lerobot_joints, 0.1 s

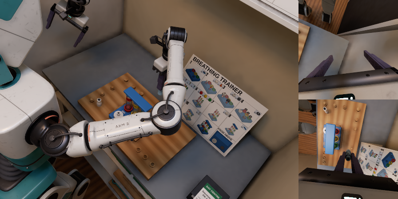R joints 112 47 -97 78 -77 102 -46, 520 -320 250, 1 0 -100, 98 -21 0, 22. L joints 139 8 -137 82 -47 95 -117, 455 194 271, -12 44 -89, -30 84 45, 128. Torso joints 332. Base. Camera -121 -554 993, 57 25 -78, 55 -82 14
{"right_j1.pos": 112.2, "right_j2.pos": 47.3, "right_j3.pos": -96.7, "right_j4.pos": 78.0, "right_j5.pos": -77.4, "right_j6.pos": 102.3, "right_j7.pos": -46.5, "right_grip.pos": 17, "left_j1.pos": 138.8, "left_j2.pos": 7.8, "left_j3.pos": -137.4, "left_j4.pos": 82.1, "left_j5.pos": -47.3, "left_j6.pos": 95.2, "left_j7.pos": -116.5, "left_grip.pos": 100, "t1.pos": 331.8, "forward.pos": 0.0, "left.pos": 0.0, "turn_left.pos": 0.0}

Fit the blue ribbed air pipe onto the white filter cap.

{"right_j1.pos": 114.0, "right_j2.pos": 49.3, "right_j3.pos": -94.9, "right_j4.pos": 88.6, "right_j5.pos": -74.2, "right_j6.pos": 103.7, "right_j7.pos": -37.2, "right_grip.pos": 7, "left_j1.pos": 138.8, "left_j2.pos": 7.8, "left_j3.pos": -137.4, "left_j4.pos": 82.1, "left_j5.pos": -47.3, "left_j6.pos": 95.1, "left_j7.pos": -116.5, "left_grip.pos": 100, "t1.pos": 331.9, "forward.pos": 0.0, "left.pos": 0.0, "turn_left.pos": 0.0}
